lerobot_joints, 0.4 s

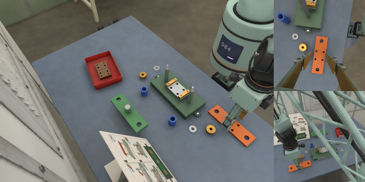R joints -34 41 142 -1 -3 -55, 431 269 49, 0 0 -100, -100 1 0, 73. Torso joints 220. Base. Camera 929 376 790, -31 -50 -81, -81 59 -6
{"j1.pos": -33.8, "j2.pos": 41.0, "j3.pos": 141.8, "j4.pos": -0.5, "j5.pos": -2.8, "j6.pos": -55.1, "grip.pos": 42, "t1.pos": 219.9, "forward.pos": 0.0, "left.pos": 0.0, "turn_left.pos": 0.0}

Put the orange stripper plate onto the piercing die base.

{"j1.pos": -33.8, "j2.pos": 43.4, "j3.pos": 141.7, "j4.pos": -0.4, "j5.pos": -5.2, "j6.pos": -55.2, "grip.pos": 42, "t1.pos": 219.8, "forward.pos": -0.1, "left.pos": -0.2, "turn_left.pos": 0.0}
